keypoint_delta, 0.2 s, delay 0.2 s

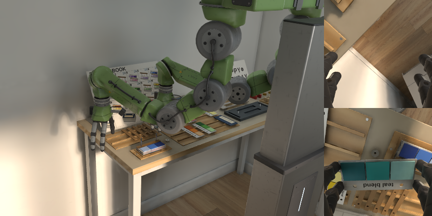R 36 620 1307, 0 100 0, -52 1 -85, 116, tips 18 -66 147, 18 66 147, -18 66 147, -18 -66 147. L -207 620 1134, 0 100 0, -13 0 -99, 126, tips 18 72 146, 18 -72 147, -18 -71 147, -18 71 147. Base. Camera 711, 2 39 92, 100 -4 0

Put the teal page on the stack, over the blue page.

R455504426519500462478499536t500505501i500491502m500491502r500508502 L500500500500501500500501500t500501500i500500500m500501500r500500500 B500500500
